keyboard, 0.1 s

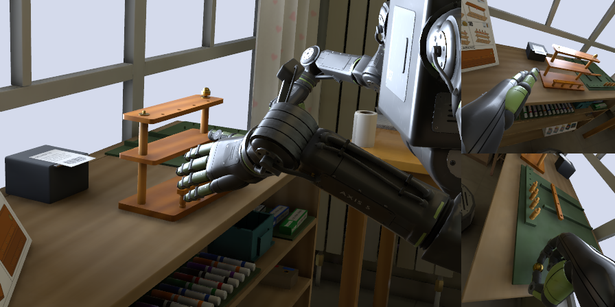R 179 458 1924, 1 100 -1, -75 0 -67, 4, tips 18 32 106, 18 60 108, 6 44 65, -10 40 59, -22 40 53. L 51 310 1046, 35 57 74, 92 -7 -38, 30, tips 56 -104 74, 27 -144 97, 4 -154 102, -18 -145 98, -40 -123 85. Base. Camera 469, 2 26 97, 100 -6 0

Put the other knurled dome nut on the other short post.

R> a5 r9 s8 x4 ring 0 1 -1 L> x1
